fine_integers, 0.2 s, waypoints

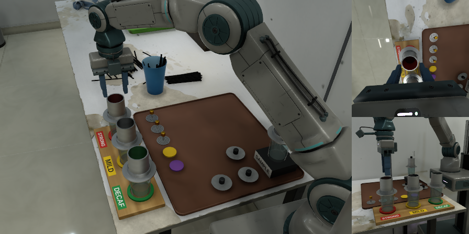R 591 356 191, 0 0 -100, 6 -100 0, 48. Camera -229 427 743, 74 -23 -63, -29 -96 2
59136,35642,19074,-31388,-939,50,4826

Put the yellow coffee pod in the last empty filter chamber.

57893,34121,20287,-31389,-937,63,4826
